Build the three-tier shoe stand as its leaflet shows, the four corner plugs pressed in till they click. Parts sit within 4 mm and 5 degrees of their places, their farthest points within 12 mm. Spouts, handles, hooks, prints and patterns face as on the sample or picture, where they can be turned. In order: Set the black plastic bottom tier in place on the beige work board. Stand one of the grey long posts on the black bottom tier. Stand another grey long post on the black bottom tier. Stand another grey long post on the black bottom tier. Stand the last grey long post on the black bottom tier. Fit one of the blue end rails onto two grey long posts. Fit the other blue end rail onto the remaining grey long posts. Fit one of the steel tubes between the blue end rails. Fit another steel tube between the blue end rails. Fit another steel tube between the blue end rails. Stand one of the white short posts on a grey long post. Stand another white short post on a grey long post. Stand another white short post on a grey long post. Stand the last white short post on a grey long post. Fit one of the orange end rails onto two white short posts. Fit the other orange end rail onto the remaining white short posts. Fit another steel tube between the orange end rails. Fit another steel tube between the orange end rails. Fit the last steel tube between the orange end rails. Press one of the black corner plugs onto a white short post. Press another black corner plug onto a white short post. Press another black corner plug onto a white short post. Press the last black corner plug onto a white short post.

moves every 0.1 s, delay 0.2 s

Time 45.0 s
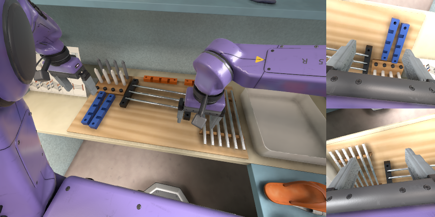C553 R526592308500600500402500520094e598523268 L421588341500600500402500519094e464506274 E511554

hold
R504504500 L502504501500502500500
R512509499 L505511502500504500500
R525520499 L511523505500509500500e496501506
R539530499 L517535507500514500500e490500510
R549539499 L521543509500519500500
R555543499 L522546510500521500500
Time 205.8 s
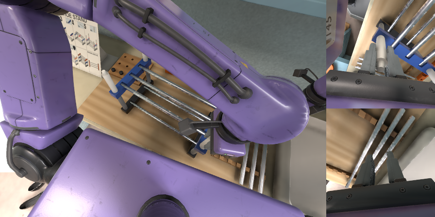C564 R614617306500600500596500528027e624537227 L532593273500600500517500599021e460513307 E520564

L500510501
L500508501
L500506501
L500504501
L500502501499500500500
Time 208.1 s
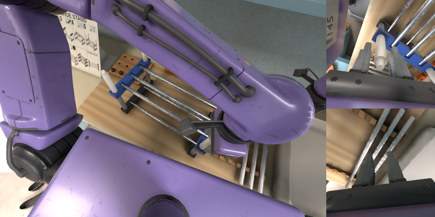C564 R614617306500600500596500528027e623536227 L532590273499600499517501599038e458512306 E520564

L497470510
L496483521
L496495534500500500511
L498509548500498500500
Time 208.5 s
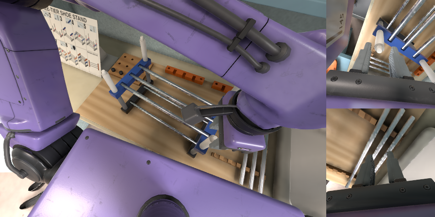C564 R614617306500600500596500528027e624536227 L531578274500600499517501599038e454510305 E520564

L501520558500496501500e494517523
L505529563501494501500e500520525
L508534563501492502500e505522524
L511538562501491501500e509523522
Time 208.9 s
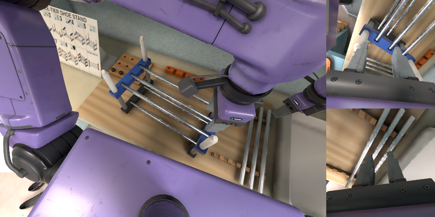C564 R614617306500600500596500528027e624536227 L531579288500600499515501599049e451513310 E520564

L511540560501491501500e512525521
L512541560501493501500e513527521
L512541560501495501500e514528520
L512541560e515531520
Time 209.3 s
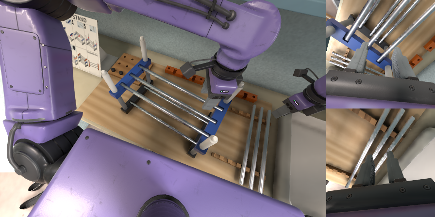C564 R614617306500600500596500528027e623536227 L534592311498600499505501600049e454523319 E520564

L511541561501501500500e514533519
L509541561501505500500e512537519
L508540562501508499500
L505539562501511499500
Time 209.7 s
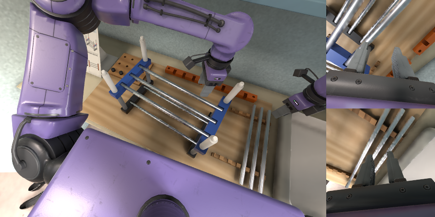C564 R614617306500600500596500528027e623536227 L538604328497600499502501600049e457531324 E520564

L503538563501513498500
L500537564501516498500
L498537564501517498500e509545511
L494536564501517498500
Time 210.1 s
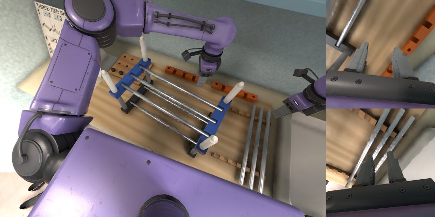C564 R614617306500600500596500528027e623536226 L539617349497600499513501599049e461543330 E520564

L491537562500515498500
L488539557501513498500
L488540549501510499500
L490537535501507499500
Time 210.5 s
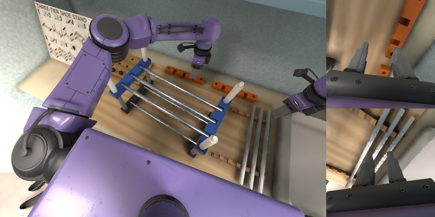C564 R614617306500600500596500528027e623536226 L537631372499600499533501594049e466561333 E520564

L494530521501505499500
L497519510
hold
L500503501
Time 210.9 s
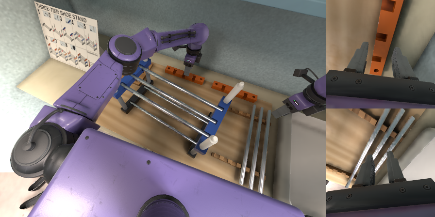C564 R614617306500600500596500528027e623536226 L534642383500600499540501592049e470569332 E520564

hold
hold
hold
L500505500500499500500
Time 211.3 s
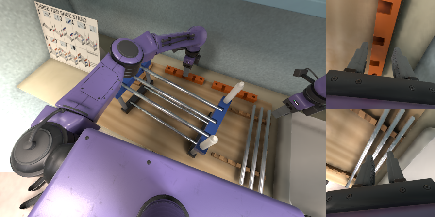C564 R614617306500600500596500528027e623536227 L534644384500600500541500591049e471571331 E520564

L500511500
L500518500
L500522500
L500521500
L500517500
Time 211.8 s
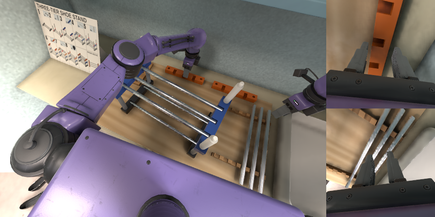C564 R614617306500600500596500528027e624536227 L534647384500600500541500591049e472572331 E520564

hold
hold
L500501500
L500501500500500500460
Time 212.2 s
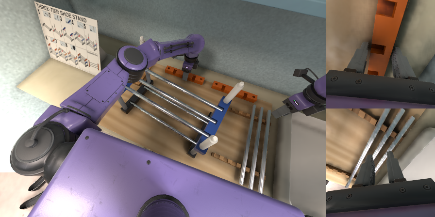C564 R614617306500600500596500528027e623536227 L534653384500600500541500591049e473576330 E520564

L500501500500500500460
L500500500500500500460
L500500500500500500490
L500500500500500500490
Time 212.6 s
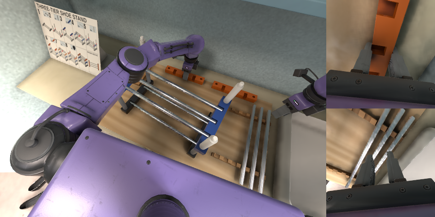C564 R614617306500600500596500528027e623536227 L534653384500600500541500591035e474576330 E520564

L500500500500500500490
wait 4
L500494500
L500486499
L501473496e489484506
L502463491e485477508
L505456479500502500500e480469508
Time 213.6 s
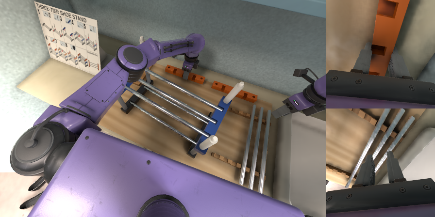C564 R614617306500600500596500528027e623536226 L534651384500600500541500591036e473575330 E520564

L508454467500503500500e479464507
L509457453500505501500e479463505
L507460444500505501500
L501462440499507501500
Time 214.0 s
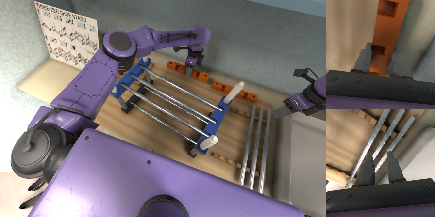C564 R614617306500600500596500528027e623536226 L537636375500600501543499590036e465563333 E520564

L494462440499507500500
L486460443499508500500e469465498
L479458447499506500500e466466496
L471454454499501500500e463466493
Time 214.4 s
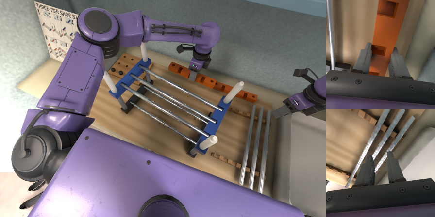C564 R614617306500600500596500528027e623536227 L536624358500600501549499587036e459553333 E520564

L465452461499494501500e460464489
L462452470499486501500e459465486
L461454477499481501500
L461457484499478501500
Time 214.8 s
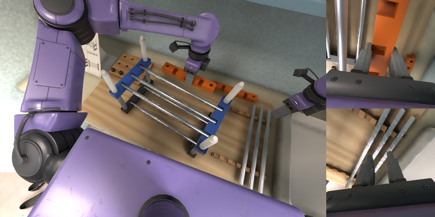C564 R614617306500600500596500528027e623536227 L527609343501600501549499587036e447541331 E520564

L462460489499477500500
L464462494499476500500
L465465497499476500500
L466467499499475501500e470485480
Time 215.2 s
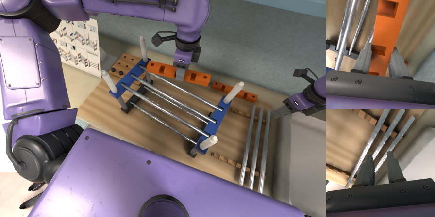C564 R614617306500600500596500528027e623536227 L513594337501600501523499597036e430529324 E520564

L467468501499475501500
L468469502499475501500
L468470504500475500500
L468472505500475500500
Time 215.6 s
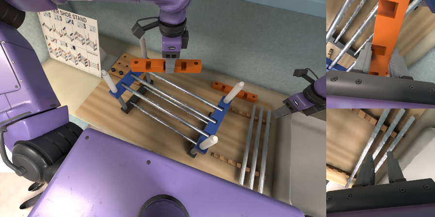C564 R614617306500600500596500528027e624536227 L503584337500600500498500600036e423525318 E520564

L468473507500475500500
L467474508499476500500e479495482
L467474510500476500500e479497483
L466475511500475500500e480498483
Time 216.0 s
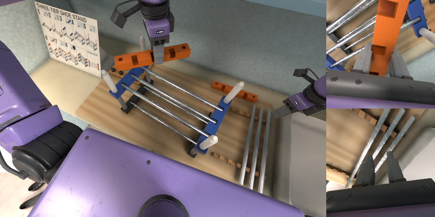C564 R614617306500600500596500528027e624536227 L492574339501600500467500594036e413521310 E520564

L465476513500475501500e481502486
L463479515500475500500e480509492
L462484517499476500500e479516497
L463494519500478500500e479518499
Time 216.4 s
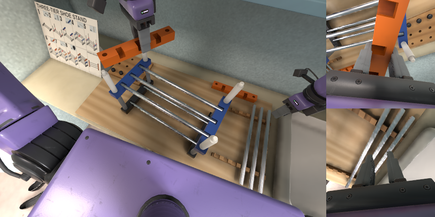C564 R614617306500600500596500528027e624536227 L482567342500600501445500583036e407521306 E520564

L467505519500480501500e481520502
L474518515500482501500e483522505
L483528511500484501500e486522506
L490530507500487500500
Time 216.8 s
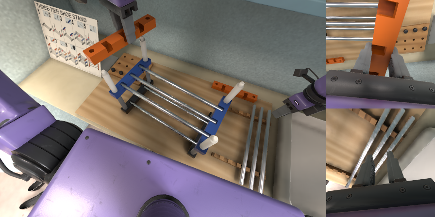C564 R614617306500600500596500528027e624536226 L470566348501600500426500567036e400527305 E520564

L496525504500491500500
L499516501
L500507500500498500500
hold
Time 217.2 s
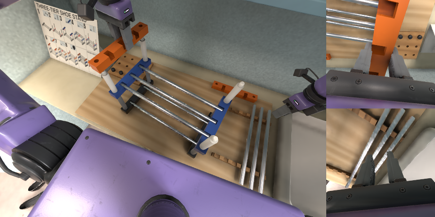C564 R614617306500600500596500528027e624536226 L467575351500600500417500556036e396534307 E520564

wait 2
L499500500
L499502500
L499504500500499500500
L500505500
L500506500
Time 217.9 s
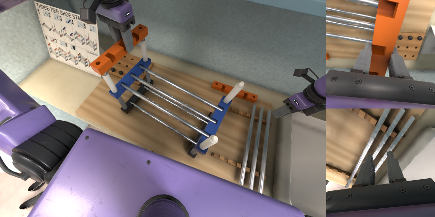C564 R614617306500600500596500528027e623536226 L466576351500600500417500555036e396534307 E520564

L500506500
L500506500
L500507500
L500508499
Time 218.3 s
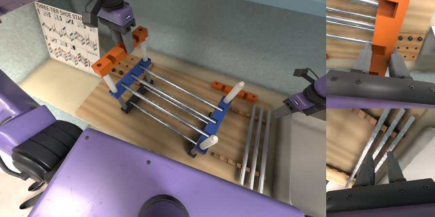C564 R614617306500600500596500528027e623536226 L466578351500600500416500554036e395535307 E520564

L499509499
L498510499
L497511500499500500500
L497511500
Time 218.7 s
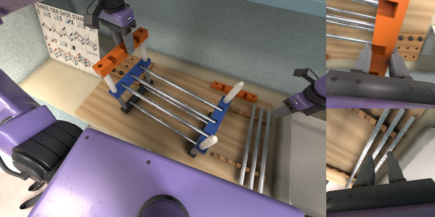C564 R614617306500600500596500528027e623536227 L466579351500600500416500554036e395535307 E520564

L498509501
L499509501
L500507501
L502506502
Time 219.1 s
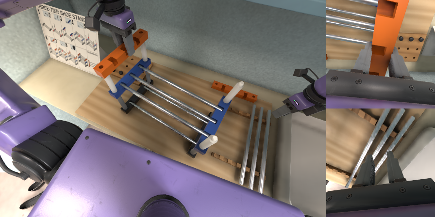C564 R614617306500600500596500528027e623536227 L466581352500600500416500554036e395536308 E520564

L503504502
L503503502500501500500
L502502501
L501501501
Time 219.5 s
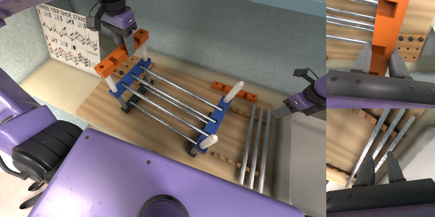C564 R614617306500600500596500528027e624536227 L467581352500600500416500554036e396535308 E520564

L500500500
L499500499
hold
hold
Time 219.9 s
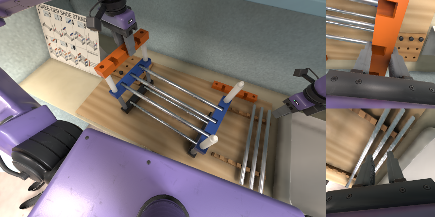C564 R614617306500600500596500528027e624536227 L467581351500600500416500555036e396535308 E520564

hold
L500500500500500500513
hold
hold
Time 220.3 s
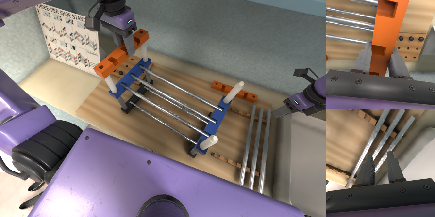C564 R614617306500600500596500528027e623536226 L467581351500600500416500555046e395535307 E520564

hold
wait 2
R497502507500498500522 L500492499
R493504516500495500500 L500484499
R488507530500489500500 L500474500e504491498
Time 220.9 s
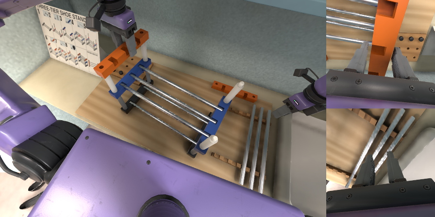C564 R614617306500600500596500528028e623536227 L467580351500600500416500555049e395535307 E520564

R485510541500484500500 L499470501
R483512549501480500500 L495473505
R483513551501478500500 L489481509
R484514551501477500500 L479493516500501500500
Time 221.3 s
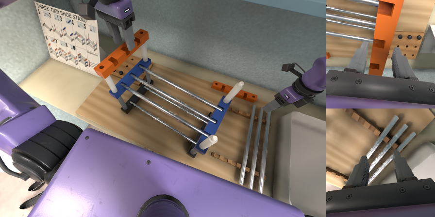C564 R611620316500600499592500540049e622535236 L467573351500600501416500555049e396533307 E520564

R484514550501477500500 L470504522501501499500
R485516549501477500500 L461517528502502499500
R485517549501477500500 L457529530502502499500
R486521548501477500500 L456538529502502499500e478538499
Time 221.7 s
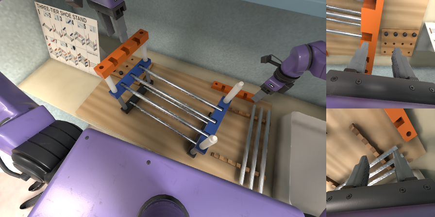C564 R605625334500600499576500565049e614539257 L458571358501600501417500556049e394535306 E520564

R487525546501477500500 L457545526e478542498
R489532540501477500500 L460549523
R491537534501479500500 L462553520
R494536523501483500500 L466555516499499501500
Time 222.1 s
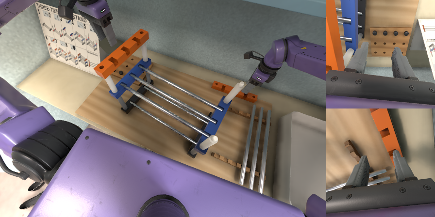C564 R601631348500600499560500580049e609544269 L445583366502600503418500557049e388545305 E520564

R497530513501488500500 L468557513498498502500
R499519505501493500500 L471557511498497502500
L473555509
L479545506499499501500
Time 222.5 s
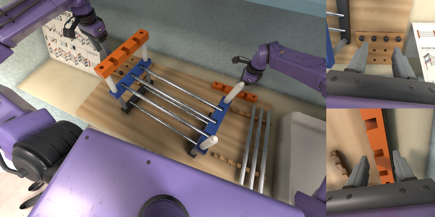C564 R599643355500600500543500590049e603555278 L433604372501600501417500556049e383557303 E520564

L484533504
L491519502
hold
hold
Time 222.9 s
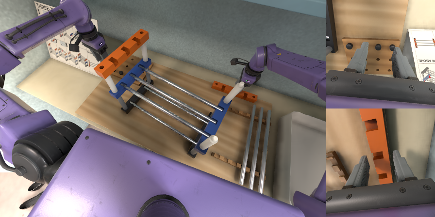C564 R599644355500600500542500591049e603556278 L427616374500600500417500555049e382560303 E520564

hold
hold
R500506500
R499512500
R499518500
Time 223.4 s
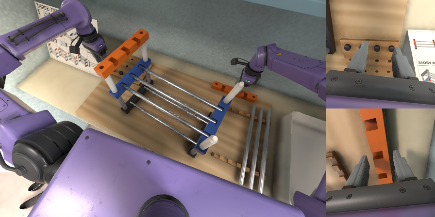C564 R599644355500600500542500591049e603556278 L426617374500600500417500555049e382561303 E520564

R500521500
R500520500
R500516500
R500510500
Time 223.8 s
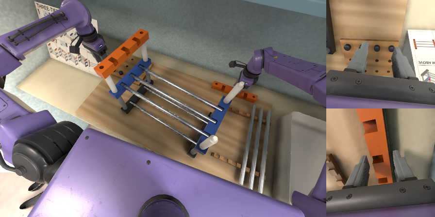C564 R599650356500600500542500591049e603560280 L426617374500600500417500555049e382561303 E520564

hold
hold
R500501499500500499460
R500500499499500500460
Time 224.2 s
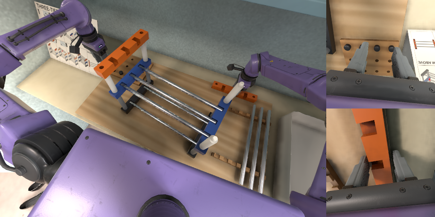C564 R599653356500600500542500591049e603561280 L426617374500600500417500555049e382561303 E520564

R500500500500500500460
R500500500500500500490
R500500500500500500490
R500500500500500500490
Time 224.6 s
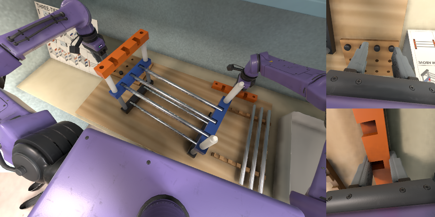C564 R599653355500600500542500591036e602561280 L426617374500600500417500555049e382561303 E520564

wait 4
R500493500
R500485499
R499472495500504500500
R498462487500510500500
R495456473500516500500e515459475
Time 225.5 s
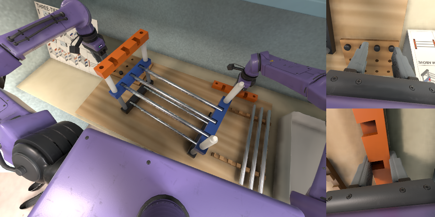C564 R598651355500600500542500591036e603559279 L426617374500600500417500555049e382561302 E520564

R493455460500521500500
R491457450499523500500
R489460445499525500500
R488462445499525501500
